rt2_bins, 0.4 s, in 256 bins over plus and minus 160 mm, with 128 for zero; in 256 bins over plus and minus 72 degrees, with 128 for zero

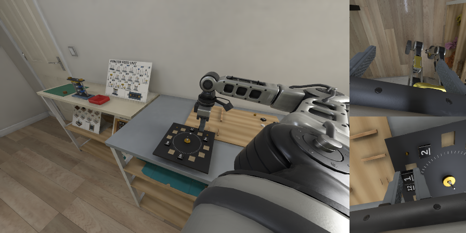R 278 -465 82, 0 -1 -100, -34 94 -1, 21. L 360 280 317, 0 0 -100, 0 -100 0, 110. Base. Head -49 34. Camera 98 -66 424, 54 -62 -57, -75 -66 0

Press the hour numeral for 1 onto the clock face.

0 126 132 124 128 128 127 255 128 128 128 128 128 128 0 128 128 128 128 128
